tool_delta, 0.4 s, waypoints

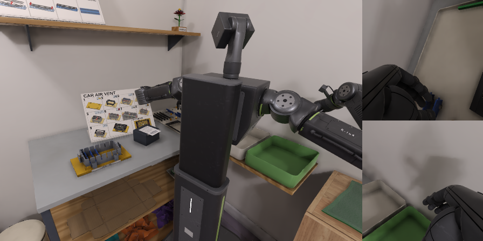R 580 292 777, -47 85 24, 48 2 88, 81, tips 13 -10 103, 18 89 104, 3 90 105, -11 90 102, -24 88 86. L 8 477 1331, -20 96 19, -94 -14 -30, 11, tips 12 -27 105, 20 -51 106, 6 -51 106, -8 -34 55, -17 -33 50. Base. Camera 578, 1 40 92, 100 -4 0

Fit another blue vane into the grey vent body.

R500500500500500500500t500500500i500500500r500500500 L352519588517504450500t500500500i500500500m500500500r500500499l500500500 B500500500
